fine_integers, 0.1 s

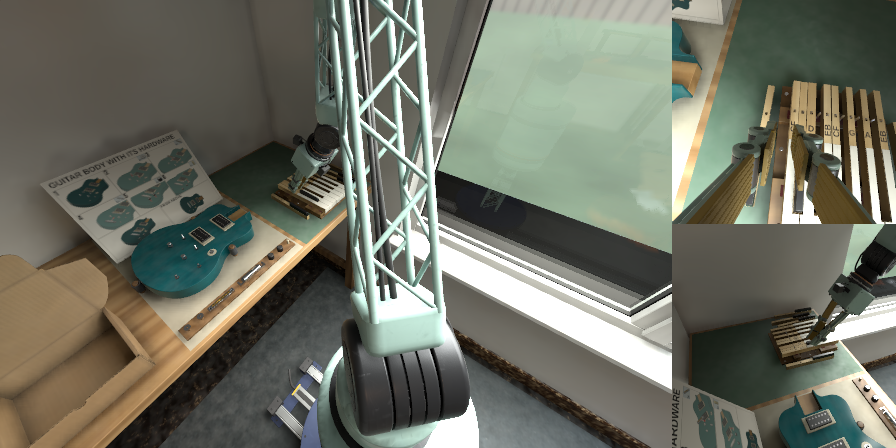R 637 -416 956, 54 -2 -84, -3 -100 1, 21. Base. Camera 28 146 1577, 42 -56 -72, -80 -60 0
63675,-41568,95633,29967,-410,8792,2139,0,0,0

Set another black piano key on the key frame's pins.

63618,-38755,94340,29975,-528,8864,2141,-3,0,-2
